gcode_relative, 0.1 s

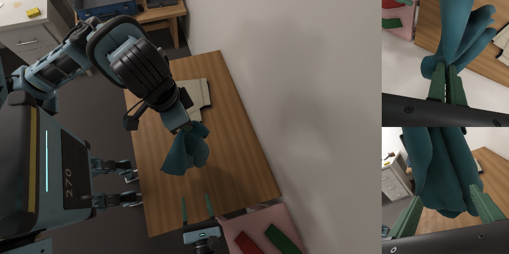R 470 -215 1107, 10 97 -24, 99 -12 -8, 71. L 497 -29 1332, 29 -19 -94, -9 97 -22, 4. Base. Camera 460 -191 1763, 10 33 -94, 96 -28 0

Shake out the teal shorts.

T1 G91 G1 X1.2 Y9.7 Z7.7 A2.3 B1.6 C1.1 S67.0
T2 G91 G1 X-0.2 Y-0.3 Z0.0 A0.0 B0.0 C-3.1 S0.4
